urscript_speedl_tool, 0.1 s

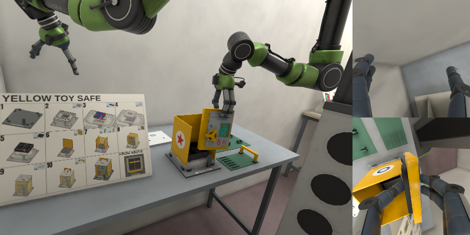R 187 181 636, 2 97 -23, 29 -23 -93, 23, tips 0 -19 145, 12 21 147, -12 21 146. L -454 71 712, -36 81 47, 93 35 11, 126, tips 0 75 145, 12 -74 147, -12 -74 147. Base. Camera 410, 3 32 95, 99 -11 0

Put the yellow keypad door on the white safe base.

speedl(in_tool([-0.117, 0.029, 0.024, 0.00, 0.00, 0.00]), a=5) # right
rq_move(239) # right
set_thumb([0.000, 0.000, 0.000]) # right
set_index([0.000, 0.000, 0.000]) # right
set_middle([0.000, 0.000, 0.000]) # right
speedl(in_tool([-0.003, -0.002, 0.001, 0.00, 0.00, 0.00]), a=5) # left
rq_move(0) # left
set_thumb([0.000, 0.000, 0.000]) # left
set_index([0.000, 0.000, 0.000]) # left
set_middle([0.000, 0.000, 0.000]) # left
set_base([0.000, 0.000, 0.00])
